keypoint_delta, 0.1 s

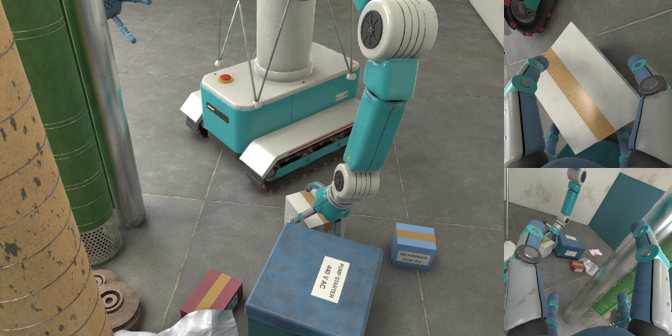R -318 379 1099, 62 7 -78, -77 24 -59, 126, tips 0 -73 123, 72 0 123, 0 72 123, -72 0 123. L 159 735 766, -19 87 46, 92 0 38, 123, tips 0 68 123, 68 0 123, 0 -68 123, -68 0 123. Camera 840, 0 61 79, 100 0 0

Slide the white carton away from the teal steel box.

R500500500500500500500500500 L500505502503500503496501497t500500500i500500500m500499500r500500500
